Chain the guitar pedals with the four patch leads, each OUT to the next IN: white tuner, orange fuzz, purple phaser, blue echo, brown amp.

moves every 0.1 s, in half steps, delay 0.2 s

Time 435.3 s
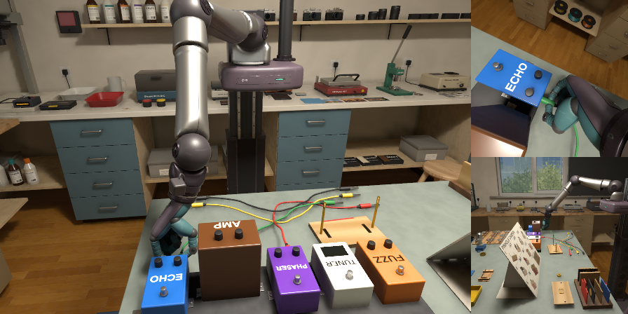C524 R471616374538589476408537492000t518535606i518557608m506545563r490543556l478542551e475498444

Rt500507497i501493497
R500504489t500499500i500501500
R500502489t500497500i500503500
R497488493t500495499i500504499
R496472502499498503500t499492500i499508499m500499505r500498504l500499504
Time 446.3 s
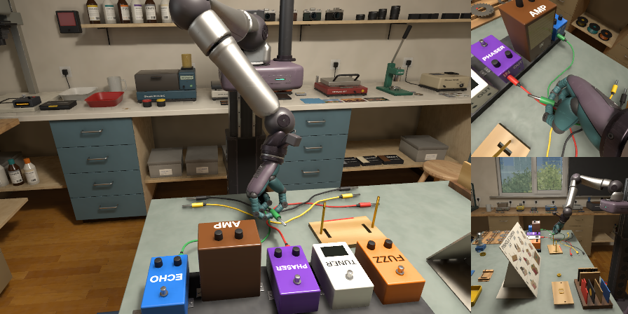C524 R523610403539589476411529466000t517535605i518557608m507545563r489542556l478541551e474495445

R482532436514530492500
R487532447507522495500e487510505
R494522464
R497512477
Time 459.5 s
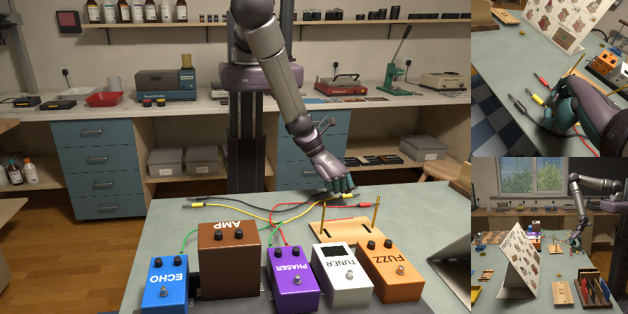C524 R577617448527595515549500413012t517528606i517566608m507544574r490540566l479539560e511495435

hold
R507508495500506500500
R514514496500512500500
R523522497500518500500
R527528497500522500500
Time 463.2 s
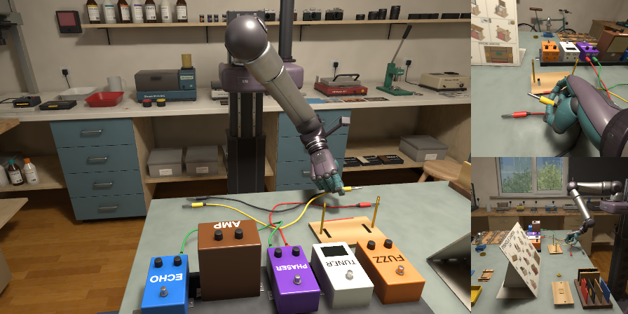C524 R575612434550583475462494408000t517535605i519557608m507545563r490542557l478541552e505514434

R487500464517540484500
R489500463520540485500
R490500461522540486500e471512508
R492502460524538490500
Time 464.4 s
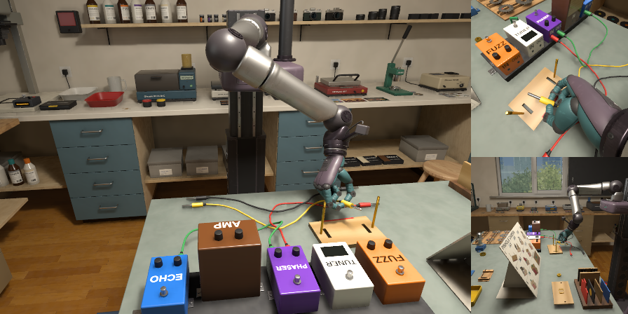C524 R571611416546584471416531456000t517535605i519557608m507545563r490542556l478542551e496519436

R511514439525534503500
R515518431520528500500
R516522430511520500500
R514522436504512498500
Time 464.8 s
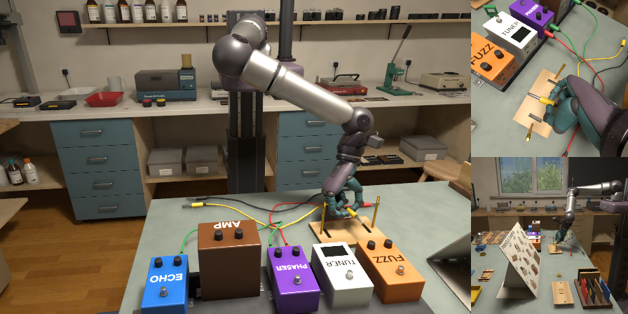C524 R572613408540588476409536480000t516535605i519557608m507545563r490542556l478542551e500523436

R513520447501508497500
R508512462t505523485i505478483
R506508478
hold
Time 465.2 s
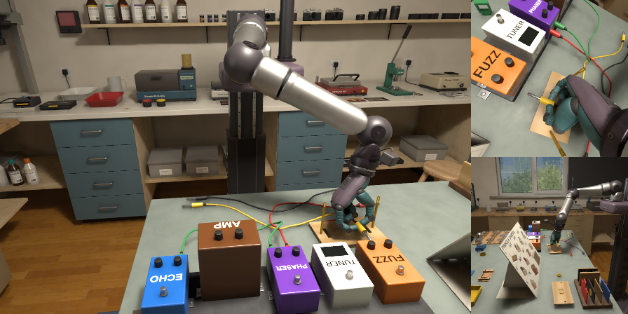C524 R575616398538589476408537491000t516535605i519557608m507545563r490542556l478542551e506526436

hold
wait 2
R502504490500504500500
R503502486500506500500
R504502483500510500500
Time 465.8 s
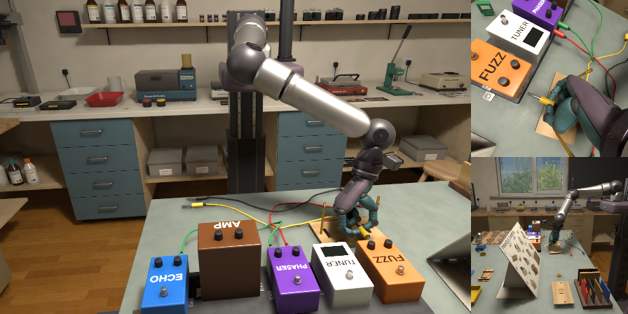C524 R575616395539589476408538491000t517535605i519557608m507545563r490542556l478542551e508527436

R506502482500510500500
R505504481
R505504481502504499500
R504504479
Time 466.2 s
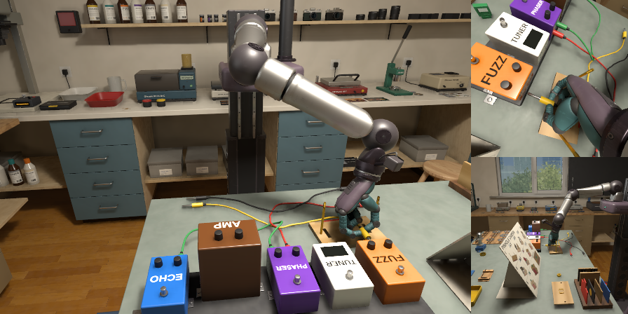C524 R575616394537589474407538496000t517535605i519557608m507545563r490542556l478542551e509527436

R505504481
R503504481
R503504481
R502504484
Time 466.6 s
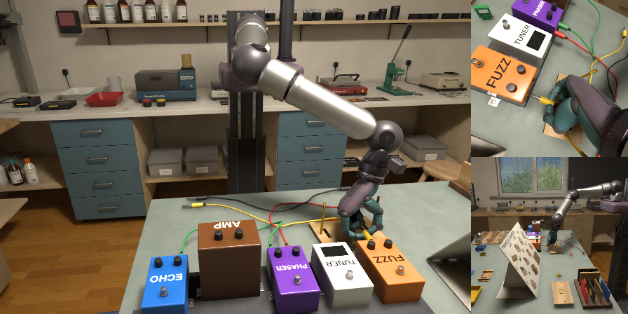C524 R576616391537589474407538497000t516535605i519557608m507545563r490542556l478542551e511527436

hold
Rt506523484
hold
hold
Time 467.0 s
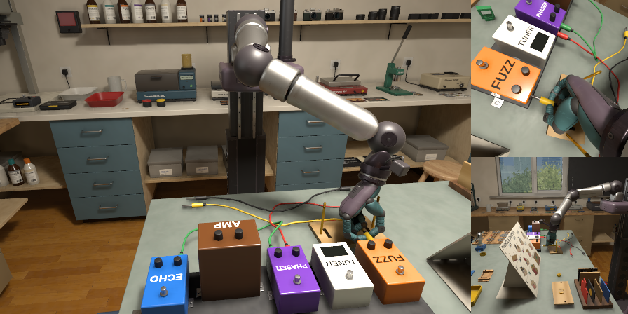C524 R576616389537589474407538497000t516535605i519557608m507545563r490542556l478542551e512528436

hold
hold
R500504494
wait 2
R502504484500502500500
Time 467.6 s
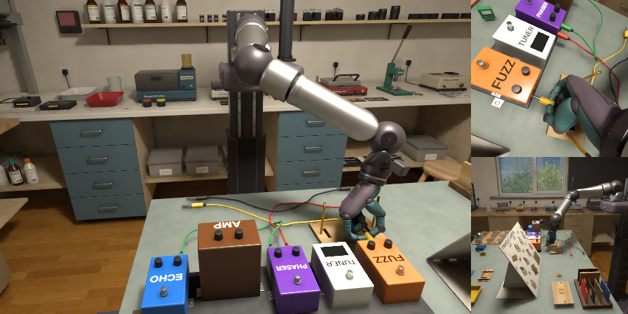C524 R576616389537589474407538497000t516535605i519557608m507545563r490542556l478542551e512528436

R503502477
R505502470498502501500
R506502467
R505502465
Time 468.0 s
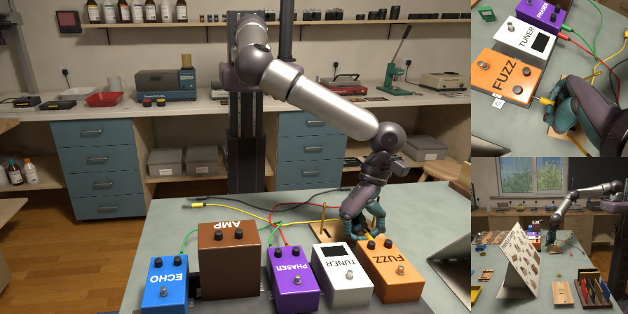C524 R576616389537589474407538498000t516535605i519557608m507545563r490542556l478542551e513528436

R506502463
R505502459
R505502461
R504502468
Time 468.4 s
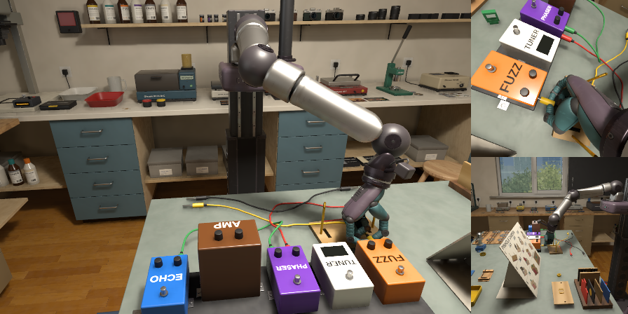C524 R577616385536589473407537498000t516536605i519557608m507545563r490542556l478542551e515528436

Rt506522485
hold
hold
hold
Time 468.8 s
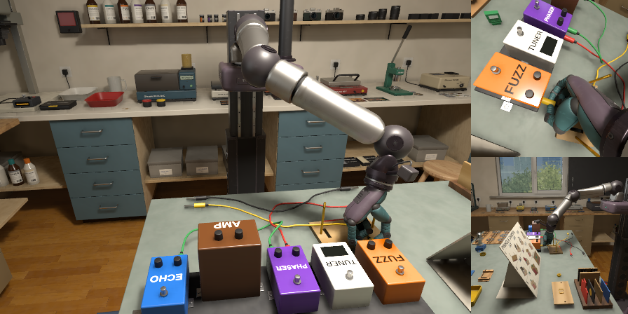C524 R577616383536589473407537498000t514536605i518557608m507545563r490542556l478542551e517529436

R503502481
R502502488499498498500
R500502496
R498502501
hold
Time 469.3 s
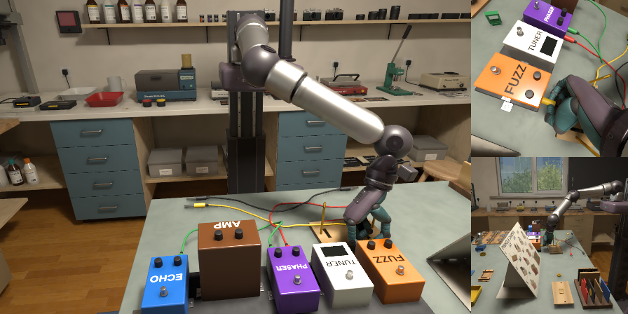C524 R577616384536589472407537498000t515536605i518557608m507545563r490542556l478542551e516528436

hold
hold
hold
Rt502512493i502487493
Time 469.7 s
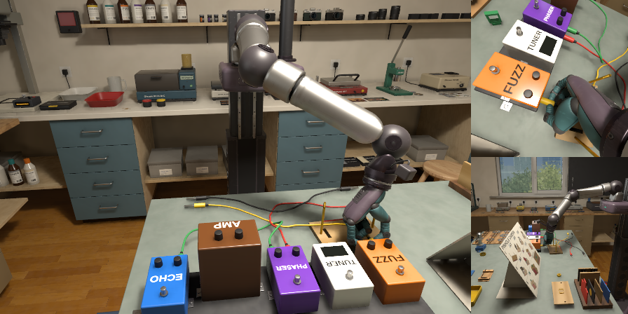C524 R577616384537589472407538497000t516536605i519557608m507545563r490542556l478542551e515528436

R501504493t499500500i500499500
R501504491t500498500i500502500
R501502491t500496499i498503499
R498488496t501492501i499508499m500499503r500499502l500499501e464476496
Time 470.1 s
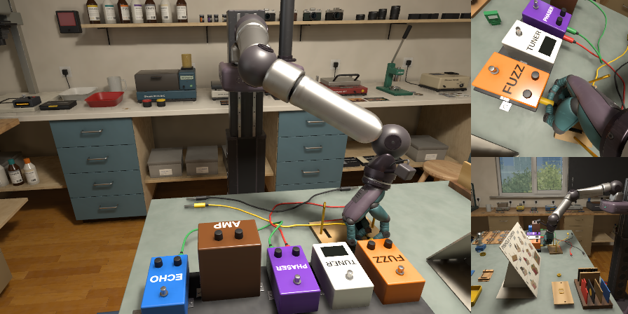C524 R577616384537589472407538497002t516535606i520558609m507545563r490542556l478542551e515528436

R495468504500498500500t501492501i497508499m500499506r500497503l501497503
R493440520496492500500t501496501i498505500r500498506l501498505
R491420536491484499500t501500500i499501500m499500506r500499504
R492418549485474500500m499500506r500500503l500500502
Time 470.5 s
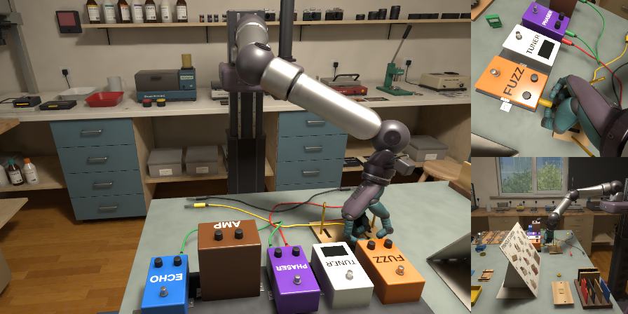C524 R576612385537589473407538497014t516526607i518566607m507544567r490540559l478539553e513527436

R493430555478468500500r500500502l500500502
R497452555477464501500t500501500r500500502e433434506
R501472554475462502500r500500502e448448506
R502488551476462504500r500500502l501500502e459460506
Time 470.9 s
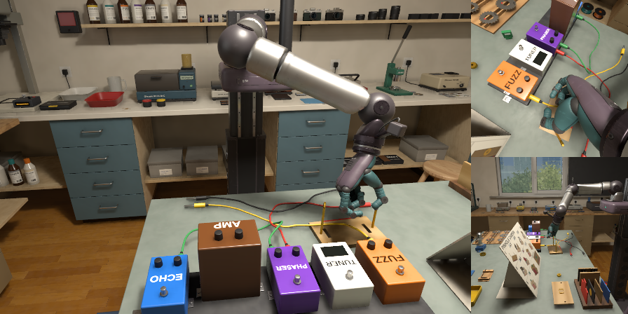C524 R574598395542585469410535476013t517527607i517566608m506543574r490540563l478539557e500514435

R504498550474462506500r500500502
R506504550475462508500l500500502
R506508552478462509500l500500501
R504508552479460511500
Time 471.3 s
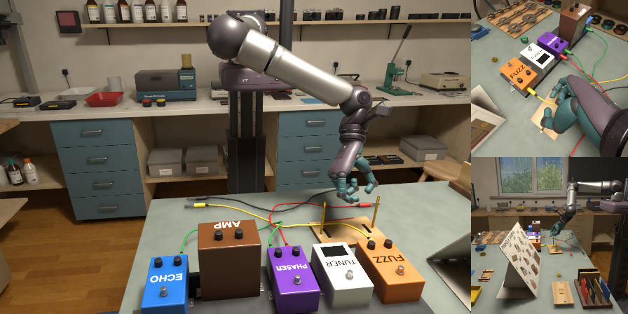C524 R575596403546582466416528454012t517528607i517566608m506543574r490540565l479539559e497511436

R504508552479460513500
R506510552483460516500
R508512551485460517500
R509516548489460520500e523484497
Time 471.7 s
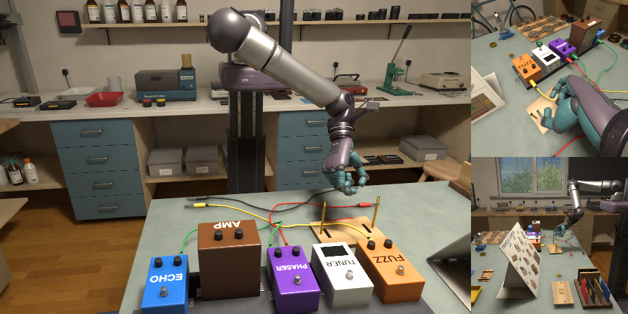C524 R576596412548581467428516433012t517528607i517566608m506543574r490540566l479539559e497507436

R511518547491460521500e529484497
R514522544494460522500
R517524541496460521500
R519532535500460522500
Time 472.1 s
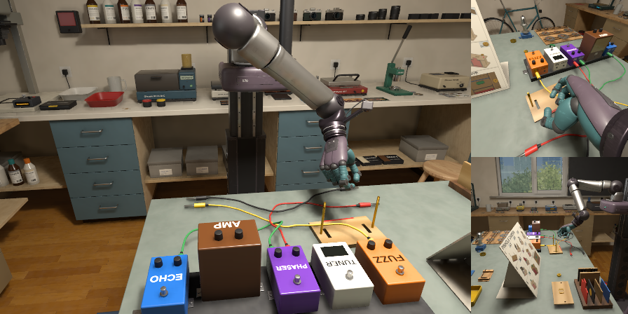C524 R577598421546584472444503417012t517528607i517566608m506543574r490540566l479539559e500505435

R521536530502460521500
R522540528506458519500
R522544526508458518500
R522546521510458518500
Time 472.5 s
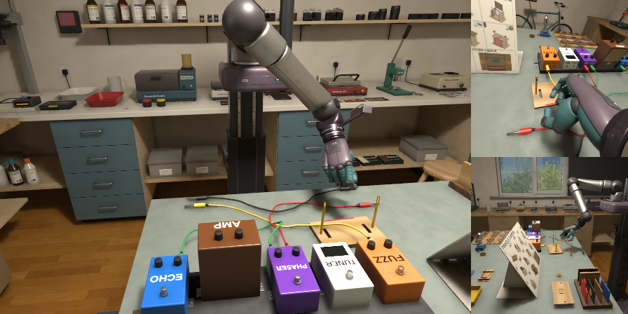C524 R580603428541590482466497406012t517528607i517566608m506543574r490540566l479539559e506503434

R521548519511458517500e526496500
R518548518508460514500e519500499
R518546516506462510500
R514538514502468506500
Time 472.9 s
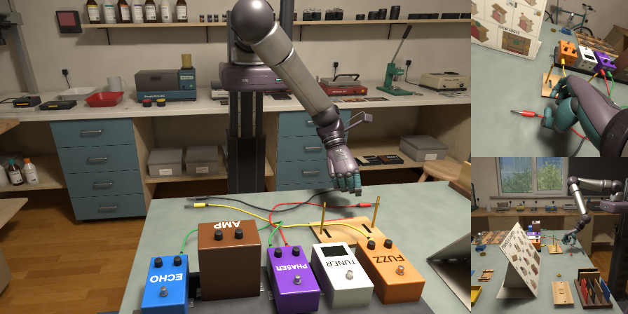C524 R584610433534594496490500400012t517528607i517566608m506543574r490540566l479539559e511502434

R510528509499476503500
R503520503
R502512499
R501508497500498500500
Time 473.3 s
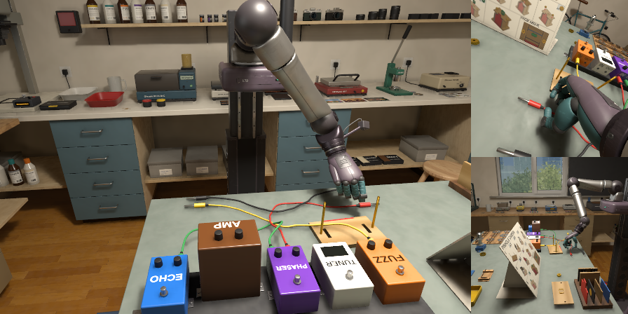C524 R586616436530595503508501400012t517528607i517566608m506543574r490540566l479539559e513503434

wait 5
R499504498
hold
hold
R513516499
R523528499500502500500
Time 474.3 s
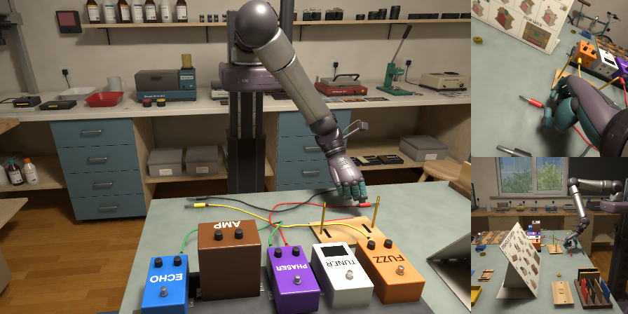C524 R586617436530595503510500400012t517528607i517566608m506543574r490540566l479539559e513504434

R528540499
R525544498
R514542498
R508538499
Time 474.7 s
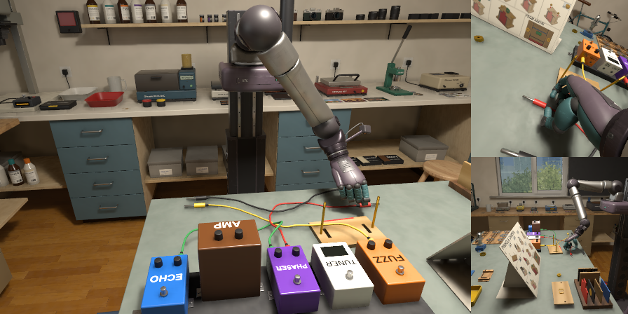C524 R589620436530595503509500400012t517528607i517566608m506543574r490540566l479539559e516507434

R501526497
hold
hold
hold
